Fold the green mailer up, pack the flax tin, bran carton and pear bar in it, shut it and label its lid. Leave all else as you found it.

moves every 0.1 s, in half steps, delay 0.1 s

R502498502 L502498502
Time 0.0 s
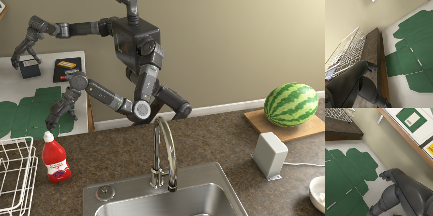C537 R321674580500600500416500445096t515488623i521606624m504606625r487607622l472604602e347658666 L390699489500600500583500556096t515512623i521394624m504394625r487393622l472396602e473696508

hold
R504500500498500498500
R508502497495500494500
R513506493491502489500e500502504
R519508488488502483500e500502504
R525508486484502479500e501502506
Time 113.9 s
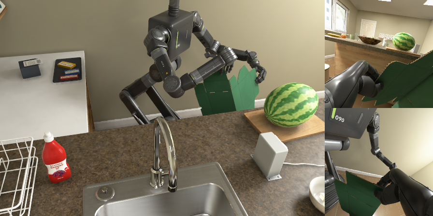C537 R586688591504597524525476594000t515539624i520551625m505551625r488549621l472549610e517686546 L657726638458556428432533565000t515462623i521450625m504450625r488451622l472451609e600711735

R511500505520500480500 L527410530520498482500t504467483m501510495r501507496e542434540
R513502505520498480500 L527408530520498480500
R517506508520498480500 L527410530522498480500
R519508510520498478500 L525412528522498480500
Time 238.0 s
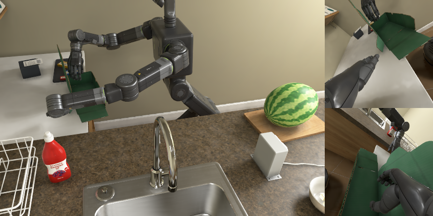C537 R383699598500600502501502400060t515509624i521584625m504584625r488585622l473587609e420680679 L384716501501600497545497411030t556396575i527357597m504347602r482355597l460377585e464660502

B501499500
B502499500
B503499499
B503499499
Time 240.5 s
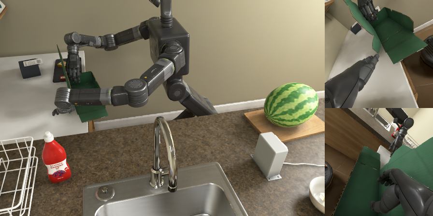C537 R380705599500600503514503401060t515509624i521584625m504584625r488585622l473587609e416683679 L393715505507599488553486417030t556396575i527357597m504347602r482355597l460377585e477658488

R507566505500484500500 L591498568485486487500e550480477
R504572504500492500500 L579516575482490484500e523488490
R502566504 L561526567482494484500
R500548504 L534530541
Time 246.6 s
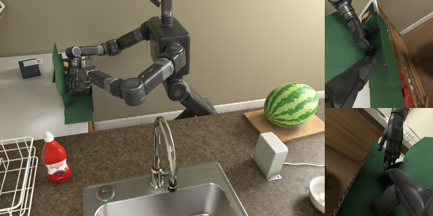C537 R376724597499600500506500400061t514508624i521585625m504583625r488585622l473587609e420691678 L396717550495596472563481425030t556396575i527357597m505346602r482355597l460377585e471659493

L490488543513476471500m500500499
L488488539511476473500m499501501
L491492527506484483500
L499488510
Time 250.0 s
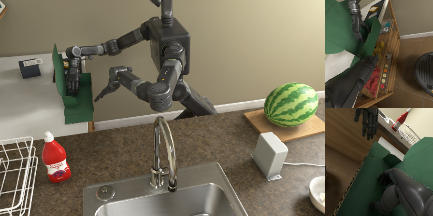C537 R376724597499600500505500400061t514508624i521586625m504583625r488585622l473587609e420691678 L437715549517598489583479448030t556396575i527357597m504346601r482355597l460377585e498656480

L437492470500516500500
L436492462500524500500r499500500
L434492462500530500500
L433492468498534498500
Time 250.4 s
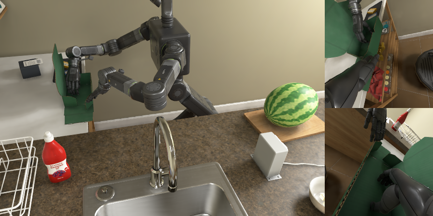C537 R376724597499600500505500400061t514508624i521586625m504583625r488585622l473587609e420691678 L426715543516598487576479438029t556396575i527357597m505348603r483355598l460377585e493657481

L430490479496534498500
L431492491496534498500e438494526
L432494500496536496500
L431496509494536497500
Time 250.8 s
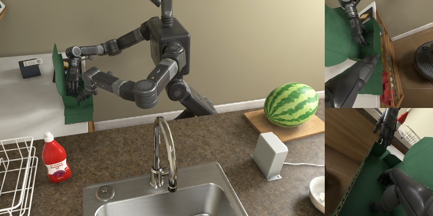C537 R376724597499600500506500400061t514508624i521586625m504583625r488585622l473587609e420691678 L413713539514597481559476423029t556396575i527357597m505348603r482355597l460377585e484657485

L431496519494536497500m499498498
L436496526492536497500
L445496533492536499500i500500501
L456496540490534499500r496499499
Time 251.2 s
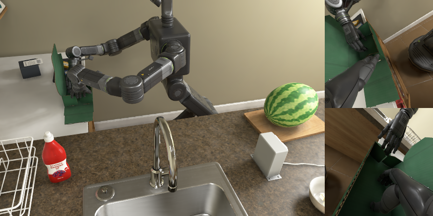C537 R376724597499600500505500400061t514508624i521586625m503583625r488585622l473587609e420691678 L400712542511596474536471411029t556396575i526358598m504346601r488355598l460377585e469657493

L472496547490534499500i501499498r495500500
L488496547492532499500i501499498r495500500
L497498532496522498500m501501501
L499492514i501498498r499500500
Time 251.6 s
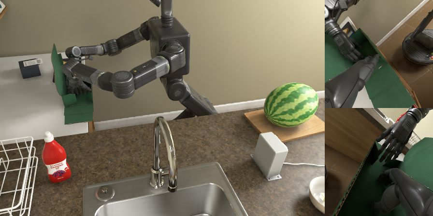C537 R376724597499600500506500400061t514508624i522586625m504583625r488585622l473587609e420691678 L395712550505594466515466407029t556396575i526358598m504346601r482355597l460377585e459656502

L493458495r501501500e498474500
L492422481500498500500i501498498e503458494
L511422467504486502500r501500500e527464471
L538450456508474503500e557484446
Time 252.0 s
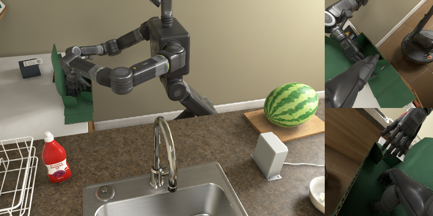C537 R376724597499600500506500400061t514508624i522586625m504583625r488585622l473587609e420691678 L394702549505594466514466407030t556396575i527356596m505347602r482356597l460377585e457652503

L558482452510466503500i499501501e576498434
L566500456511462505500
L568510459510462503500
L568512459510462503500
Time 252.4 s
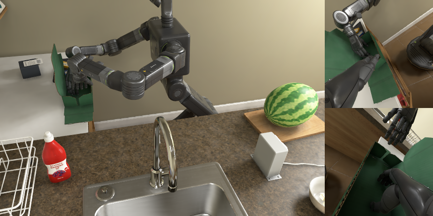C537 R376724597499600500506500400061t514508624i522586625m504583625r488585622l473587609e420691678 L406699540508596474537473411030t556396575i526357597m505347602r482355597l460377585e471650492

L567514461510462503500
L567516463511460505500
L568526473511460507500
L571538485513462509500
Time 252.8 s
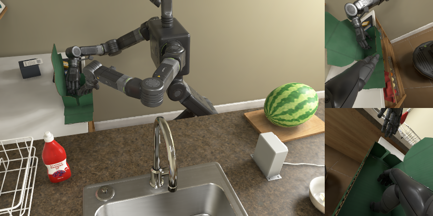C537 R376724597499600500506500400061t514508624i522586625m504583625r488585622l473587609e420691678 L420702532511598484560481422030t556396575i526357597m505347602r482355597l460377585e490653482

L570554501513464511500
L569564511511464513500
L570572519511464513500
L566568520511468513500
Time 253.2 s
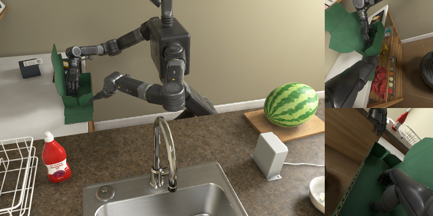C537 R376724597499600500506500400061t514508624i521586625m504583625r488585622l473587609e420691678 L434713533505600495579493439030t556396575i526357597m505347602r482355597l460377585e511655478

L544544514509480509500
L519518508
hold
hold
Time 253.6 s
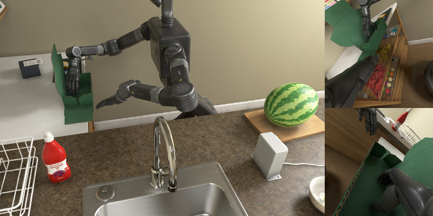C537 R376724597499600500505500400061t514508624i521586625m503583625r488585622l473587609e420691678 L442720535499600500586501448030t556396575i526357597m505347602r482355597l460377585e523655478

hold
L495526513510490501500
L494552525518480504500
L497570532525474508500
L497570534523476508500
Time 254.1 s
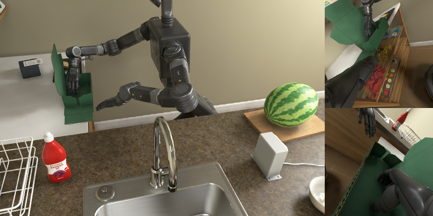C537 R376724597499600500505500400061t514508624i521586625m503583625r488585622l473587609e420691678 L441725538498600506589504454030t556396575i526357597m505347602r482355597l460377585e522656478

L493566537519474506500
L486558538513474507500
L466538525507478505500
L451522511502486504500e458530506
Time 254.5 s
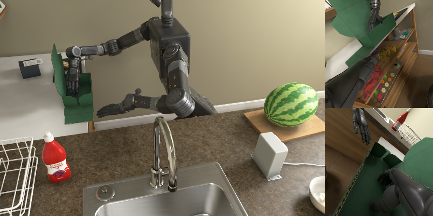C537 R376724597499600500505500400061t514508624i521586625m503583625r488585622l473587609e420691678 L440738545491598518595514471030t556396575i526357597m505347602r482355597l460377585e519664479

L440506498
L441496492
L456470486496506498500
L474444482493514495500
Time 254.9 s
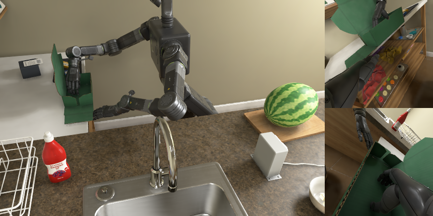C537 R376724597499600500505500400061t514508624i521586625m503583625r488585622l473587609e420691678 L430741546489598519596516477029t556396575i526357597m505347603r482355597l460377585e510668480

L480434478489524493500
L476440478485528491500m499498498
L468444479483530492500i500497497r498496496
L468448483483532492500
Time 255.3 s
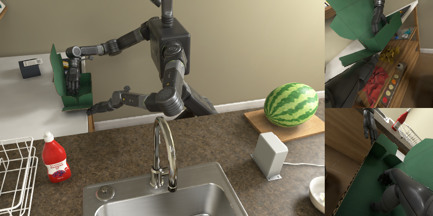C537 R376724597499600500505500400061t514509624i521586625m503583625r488585622l473587609e420691678 L426731542496599513593509463028t556396575i527360600m505347602r483356598l460377585e507661479

L466450485485532493500i499496495
L467454491485534493500m500501501r500501500
L465458493485534495500i500497496e455474508
L464460497487534495500e453480511
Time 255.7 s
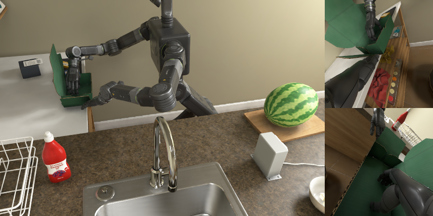C537 R376724597499600500505500400061t514508624i521586625m503583625r488585622l473587609e420691678 L421722538503600502583499444030t556396575i526357597m504346601r482355597l460377585e501656479

L462464500489534493500e451486513
L460466504491534493500i501497496e443486517
L458470506491534493500e438488522
L457472508489534493500i502497496
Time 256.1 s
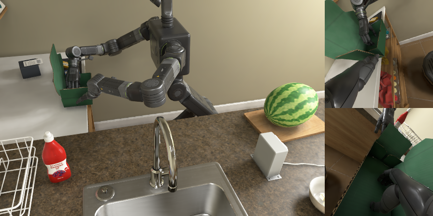C537 R376724597499600500505500400061t514508624i521586625m503583625r488585622l473587609e420691678 L414715536506600492567490426029t556396575i526357597m504347602r482355597l460377585e490652482

L457474512489534491500i502498498
L461476514489532493500
L475484512491522495500
L492490503498508498500i500498498
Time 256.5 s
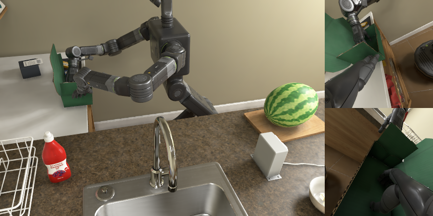C537 R376724597499600500505500400061t514508624i521586625m503583625r488585622l473587609e420691678 L406710538509598483548481414029t556396575i528356596m504348604r482355597l460377585e478650488

L514476477509494505500m501496496
L531460445517484510500m501496495
L540468418521480512500i500498497
L539494408519482510500m500500499e597508465
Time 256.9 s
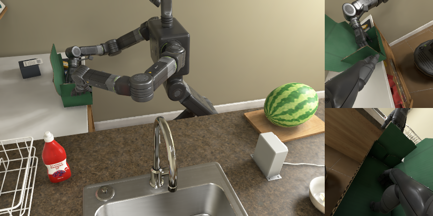C537 R375724597499600500505500400061t515508624i521586625m503583625r488585622l473587609e420691678 L407705533507599487549486414031t556396575i527355595m504346602r482355597l460377585e483650485

L529520407515486509500m500500501
L518528410509488507500i500502502
L492508418506496503500i500503503m500501501
L471476430502502502500
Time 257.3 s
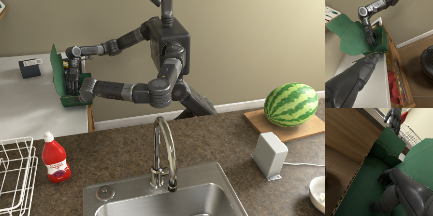C537 R376724597499600500505500400061t514508624i521586625m503583625r488585622l473587609e420691678 L413707515501600499558498419031t556396575i527354594m504346601r482355597l460377585e499652480

L472470458m500500499
L485484485500502500500m500500499
hold
hold
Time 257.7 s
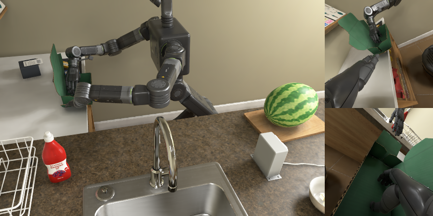C537 R376724597499600500505500400061t515508624i521586625m503583625r488585622l473587609e420691678 L409704506500600500557500418030t556396575i527357597m504347602r482355597l460377585e497652480

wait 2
Li500500501
Lt510507504i499504506m500502503r500500501
Lt522532520i497515515m500513512r501505506l501501502
Lt513562538i495524520m500527519r503515514l503506507
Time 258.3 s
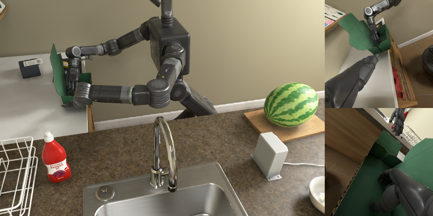C537 R376724597499600500505500400061t514508624i521586625m503583625r488585622l473587609e420691678 L409704506500600500557500418030t558398575i527357598m504347602r482355597l460377585e497652480

Lt479585544i495531520m500534516r504524517l508512513
Lt442585529m500528511r504531517l509514512
Lt451555511i499513506m500519505l507509507
Lt468528498i500505502m500510502r501512505l503504503
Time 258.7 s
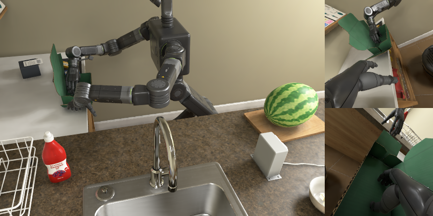C537 R376724597499600500505500400061t514508624i521586625m503583625r488585622l473587609e420691678 L409704506500600500557500418083t549484625i521389622m504383623r487381616l468388597e497652480

Lt487510497m500505501r500504502
Ll501501501
Ll501501501
Ll501502502
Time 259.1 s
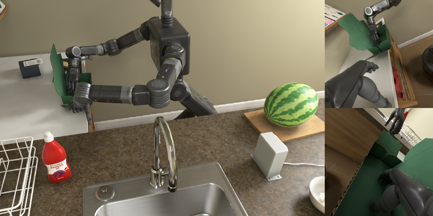C537 R376724597499600500505500400061t514508624i521586625m503583625r488585622l473587609e420691678 L409704506500600500557500418096t516512623i521394624m505393625r487393622l471393600e497652480

Ll501503502
hold
hold
hold
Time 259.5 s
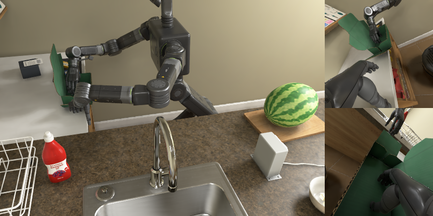C537 R376724597499600500505500400061t514508624i521586625m503583625r488585622l473587609e420691678 L409704506500600500557500418096t515512623i521394624m505393625r487393622l472397603e497652480

hold
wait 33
L480510524500514502500t500491502i500509502m499504500r500504500l500503502
L460522546502526502500t500489502m499510500r500510500l500504502
L447526559504534502500t500491501i500508501m500511500r500511500l500504502e420512528
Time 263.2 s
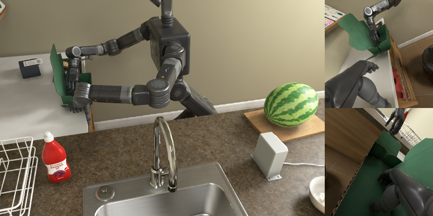C537 R376724597499600500505500400061t514508624i521586625m503583625r488585622l473587609e420691678 L408704507499600500555501416096t515511623i521397625m504394625r487394622l472398604e495653480

L445520559504534502500t500495500i500504500m500505500r500504500
L448500561504534504500t500499500i500499500m501500500r500503500l500502501
L452482561506530503500t500493501i500502500m500502500l500503501
L458464564510524503500t500488501i500506501m500504500l500502501
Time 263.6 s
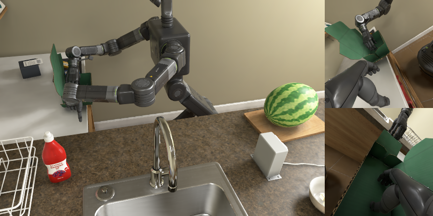C537 R375724597499600500505500400061t515508624i521586625m503583625r488585622l473587609e420691678 L398708519499600504534504406082t515501624i521404626m504404625r487403622l472402606e480655487

L466458570512516503500t500484501i500509501m500505500
L473462575513508505500t500505499i500499499m499500500e470492519
L478468580513504505500m500498500
L480476584514502503500i500495499m500497500
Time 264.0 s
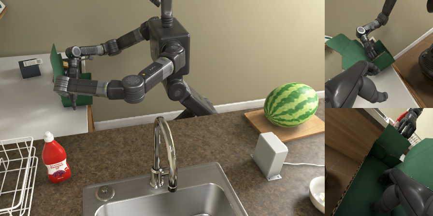C537 R375724597499600500505500400061t515508624i521586625m503583625r488585622l473587609e420691678 L391701532497599512522512403065t515489626i521411626m504408625r487405622l472404607e470655493

L482482582514500503500
L487490555m500498500
Lt500501500
L498498504502500500500
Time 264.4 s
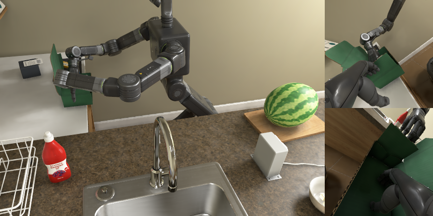C537 R375724597499600500505500400061t515508624i521586625m503583625r488585622l473587609e420691678 L388698547496598520521520404079t515500624i521406625m504406626r487405622l472404607e466656496

hold
hold
L494500525504500502500t500495500i500505500m500504500r500505500l500502501
L488502547510500503500e487510511
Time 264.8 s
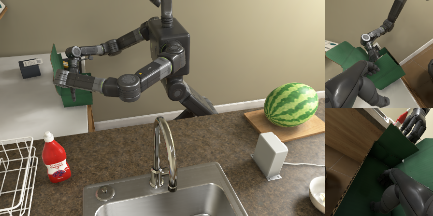C537 R375724597499600500505500400061t515508624i521586625m503583625r488585622l473587609e420691678 L388697547496598521521521405080t515501624i521406625m504405626r487405622l472404607e466656496

L488508559514502503500t500495500i500505500m500505500r500505500l500503501e483514516
L488516559514500503500t500495500i500505500m500505500r500505500l500504502
L489524553512500503500t500495500i500505500m500505500r500505500
L490530547510500503500t500495500i500505500m500505500r500505500l500508501
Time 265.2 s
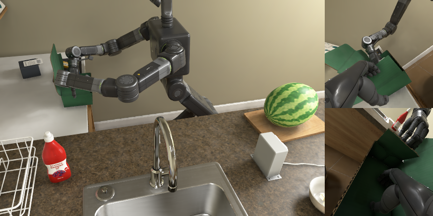C537 R375724597499600500505500400061t515508624i521586625m503583625r488585622l473587609e420691678 L386699557494596529520529407066t515495624i521414625m504413625r488412622l472408608e463659498

L490536539t500495500i500505500m500505500r500505500l500505500
L491540531t500495500i500505500m500505500r500505500l500503500
L494540521t500496500i500505500m500505500r500505500l500504500
L497540512496500498500t500496500i500505500m500505500r500505500l500505500
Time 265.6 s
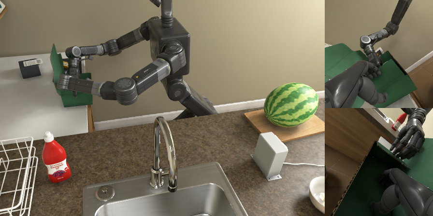C537 R375724597499600500505500400061t515508624i521586625m503583625r488585622l473587609e420691678 L384705565493594533520534408052t515489624i521422625m504421625r488418622l472415609e461664501

L498538504492500499500t500496500i500505500m500504500r500505500
L500534500486500497500t500501500i500505500m500504500r500505500l500504500e492494505
L500530500482500496500t500499500i500501500m500499500r500506500l500506500e489486507
L500524500480500496500t500493500i500502500m500501500r500506500l500508500e489482507
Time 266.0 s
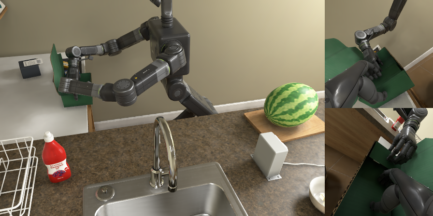C537 R375724597499600500505500400061t515508624i521586625m503583625r488585622l473587609e420691678 L384712566494596529520530407044t515486624i521428625m504426625r488424622l472420609e460666503

L500524498480500496500m500500499e489484509
L500522498480500496500t500493499i500504500m500503500r500504500l500505500
L500518498479500494500t500495499i500505499m500503500r500504500l500504500
L500516498479500494500t500495499i500506499m500503500r500504500l500504500
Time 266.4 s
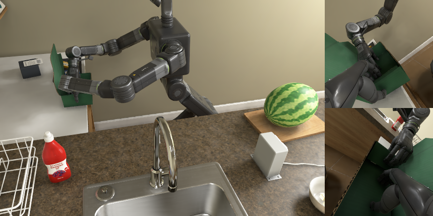C537 R375724597499600500505500400061t515509624i521586625m503583625r488585622l473587609e420691678 L384717565496599516520517404037t515480624i521429625m504427624r488431622l472429609e458663505

L500512498479500494500m500503500r500502500l500503500
L500508496480500496500t501496500i500504500r500502499
L500502496486498497500t501495500i500504500m500503500r500502499l500502500
L501500492t501493499i500505500m500503500r500501500l501502500
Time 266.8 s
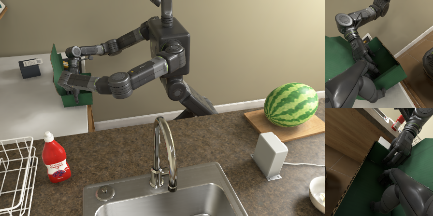C537 R375724597499600500505500400061t515509624i521586625m503583625r488585622l473587609e420691678 L384719564500600503521503402029t515476623i521434625m504431625r488434622l472433609e455660507

L501498492t500492499i500506499m500504500l501503500
L501496492t500492498i500508498m500504499l500504500
L501494494t500492498i499511497m500505499r500502499
L501492494t500492498i499512497m500506499r500503499l500503500
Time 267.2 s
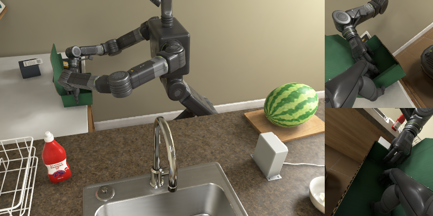C537 R375724597499600500505500400061t515509624i521586625m503583625r488585622l473587609e420691678 L385719563500600500521500402021t516470623i521434625m504433625r488434622l473436609e455659507

L499490494t501491498i499512497r500502500
L499488494t501489497i500513496m500506498r500501500
L500486496t501488497i500515496m500508498r500502500l500502500
L500486496t501487496i499516495m500509497r500503499
